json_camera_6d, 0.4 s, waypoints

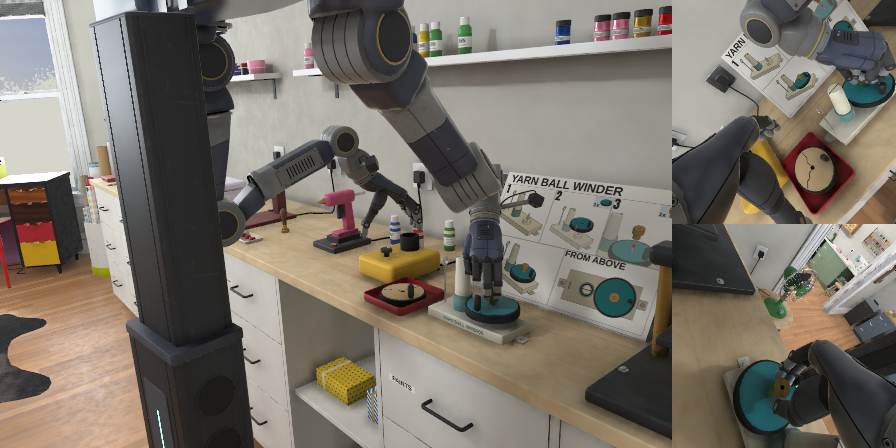R 317 136 1093, 7 96 26, -27 27 -92, 21, tips 14 28 124, 24 65 125, 7 63 125, -10 43 56, -22 41 51. L 126 13 1213, 4 97 26, -93 13 -35, 96, tips 15 21 118, 21 -115 119, 4 -115 120, -13 -116 117, -28 -112 96. Base. Camera 522, -6 -96 -26
{"right": {"position": [0.317, 0.136, 1.093], "rotation": [0.961, 0.008, -0.278, -0.270, 0.269, -0.925], "gripper": 0.021, "thumb": [0.014, 0.028, 0.124], "index": [0.024, 0.065, 0.125], "middle": [0.007, 0.063, 0.125], "ring": [-0.010, 0.043, 0.056], "little": [-0.022, 0.041, 0.051]}, "left": {"position": [0.126, 0.013, 1.213], "rotation": [0.368, 0.225, -0.902, -0.929, 0.131, -0.346], "gripper": 0.096, "thumb": [0.015, 0.021, 0.118], "index": [0.021, -0.115, 0.119], "middle": [0.004, -0.115, 0.120], "ring": [-0.013, -0.116, 0.117], "little": [-0.028, -0.112, 0.096]}, "base": [0.000, 0.000, 0.000]}

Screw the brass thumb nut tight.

{"right": {"position": [0.319, 0.136, 1.092], "rotation": [0.975, -0.118, 0.186, 0.210, 0.242, -0.947], "gripper": 0.033, "thumb": [0.015, 0.021, 0.124], "index": [0.024, 0.071, 0.125], "middle": [0.007, 0.071, 0.125], "ring": [-0.010, 0.042, 0.058], "little": [-0.022, 0.040, 0.053]}, "left": {"position": [0.126, 0.013, 1.213], "rotation": [0.372, 0.221, -0.901, -0.927, 0.133, -0.350], "gripper": 0.096, "thumb": [0.014, 0.021, 0.118], "index": [0.021, -0.115, 0.119], "middle": [0.004, -0.115, 0.120], "ring": [-0.013, -0.116, 0.117], "little": [-0.028, -0.112, 0.097]}, "base": [0.000, 0.000, 0.000]}
